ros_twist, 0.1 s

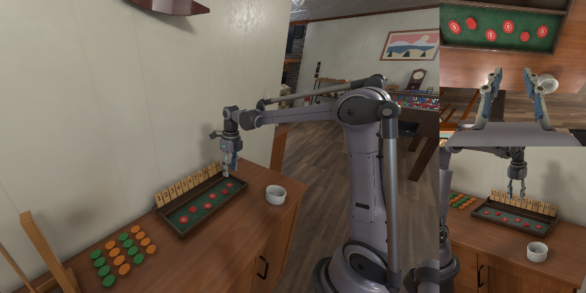R 467 -87 189, 0 -1 -100, 5 -100 1, 44. Camera 62 412 599, 61 -66 -43, -73 -68 0

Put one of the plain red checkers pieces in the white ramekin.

twist: {linear: {x: 0.103, y: 0.180, z: -0.094}, angular: {x: 0.01, y: -0.03, z: 0.16}}
gripper: {position: 0.044}
